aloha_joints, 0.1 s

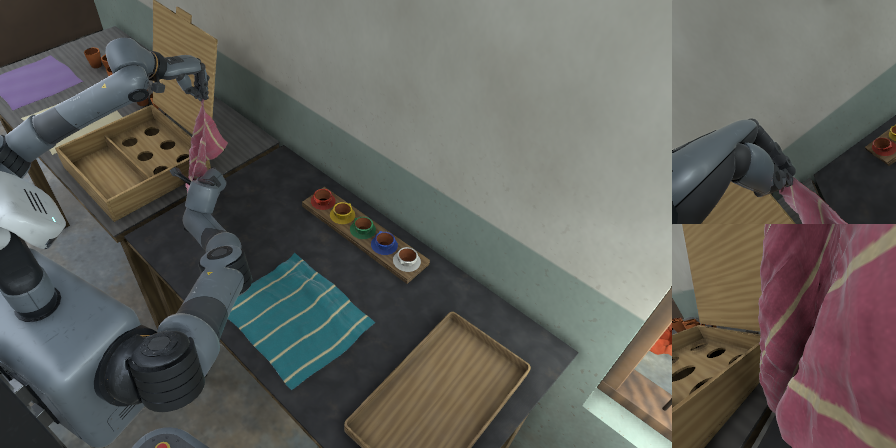R joints 77 -4 -94 42 32 -23 125, 668 293 840, 5 69 -72, 100 -5 1, 0, tips 6 51 118, 23 36 119, 6 59 129, -13 49 120. L joints 63 68 -36 101 65 -65 31, 700 236 1156, 29 -7 -95, -93 24 -30, 0, tips 14 -40 124, 23 -47 124, 6 -48 125, -13 -47 121. Torso joints 600. Base. Camera -133 -662 1945, 58 35 -73, 52 -85 0
[1.098, 1.190, -0.622, 1.754, 1.130, -1.136, 0.534, 0.00, 0.014, -0.040, 0.124, 0.023, -0.047, 0.124, 0.006, -0.048, 0.125, -0.013, -0.047, 0.121, 1.337, -0.068, -1.639, 0.740, 0.560, -0.399, 2.188, 0.00, 0.006, 0.051, 0.118, 0.023, 0.036, 0.119, 0.006, 0.059, 0.129, -0.013, 0.049, 0.120, 0.600, 0.000, 0.000, 0.000]

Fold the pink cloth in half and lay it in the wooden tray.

[1.094, 1.198, -0.615, 1.762, 1.136, -1.136, 0.536, 0.00, 0.020, -0.064, 0.114, 0.023, -0.036, 0.119, 0.006, -0.040, 0.121, -0.013, -0.047, 0.121, 1.352, -0.077, -1.665, 0.753, 0.548, -0.397, 2.240, 0.00, 0.021, 0.078, 0.102, 0.022, 0.025, 0.112, 0.006, 0.034, 0.116, -0.013, 0.045, 0.118, 0.600, 0.000, 0.000, 0.000]
